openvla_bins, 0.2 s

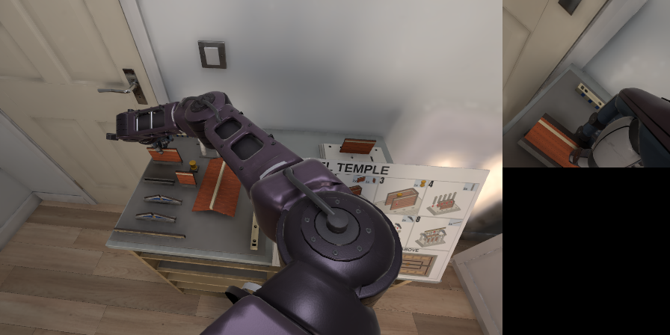R -303 -64 745, 0 64 77, 11 -77 63, 3, tips 12 29 105, 20 44 106, 6 45 105, -8 34 54, -18 33 49. Base. Head -56 50. Camera 612, 0 -64 -77

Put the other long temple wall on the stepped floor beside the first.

131 117 117 122 127 129 0 128 128 128 128 128 128 128 128 128 128 128 128 128 128 128 128 128 128 128 128
